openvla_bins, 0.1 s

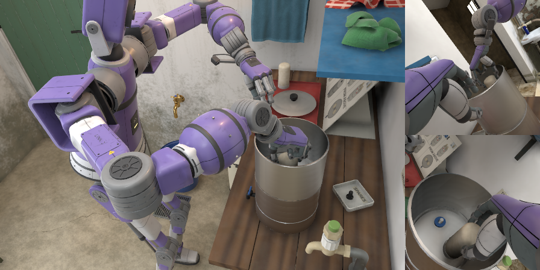R 222 63 861, 12 74 66, 95 -27 14, 44, tips 16 19 124, 24 77 125, 6 79 125, -10 40 63. L 176 -93 958, 31 93 20, -28 -11 95, 29, tips 15 -25 124, 24 -69 125, 6 -69 125, -10 -40 66. Base. Camera 921, -12 -74 -66

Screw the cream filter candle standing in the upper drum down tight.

128 128 128 133 157 154 79 128 118 130 128 132 129 128 131 129 128 128 130 128 128 128 128 128 128 77 128 128 128 128 128 128 128 128 128 128 128 128 128 128 128
